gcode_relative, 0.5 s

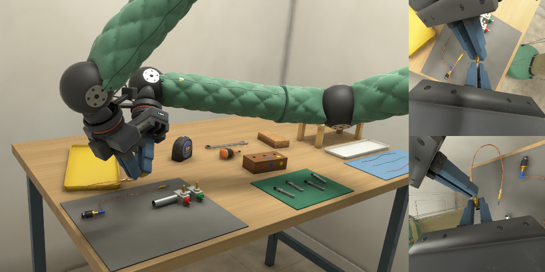R 712 271 920, -57 44 -70, 80 10 -59, 14. L 703 303 926, 6 -50 -87, -99 -12 0, 5. Camera 76 732 1254, 68 -67 -31, -69 -72 7

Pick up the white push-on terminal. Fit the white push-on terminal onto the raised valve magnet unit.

T1 G91 G1 X-0.1 Y0.4 Z-0.2 A0.0 B0.0 C0.0 S0.0
T2 G91 G1 X-0.3 Y2.3 Z0.0 A0.1 B0.1 C0.0 S0.0
